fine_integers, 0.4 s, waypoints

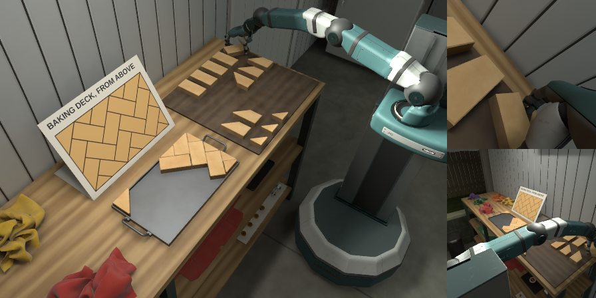R -46 -790 28, -12 -1 -99, 1 -100 1, 83, tips 15 -2 124, 21 95 125, 4 96 126. Base. Camera 1270 16 1114, -55 -36 -76, -57 82 3
-4626,-79038,2757,31282,188,-1881,8298,1454,-236,12418,2116,9539,12524,411,9586,12554,0,0,0

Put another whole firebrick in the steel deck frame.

-4626,-79038,2757,30682,-3251,570,6433,1538,834,12435,2112,8576,12525,414,8473,12561,12,0,1
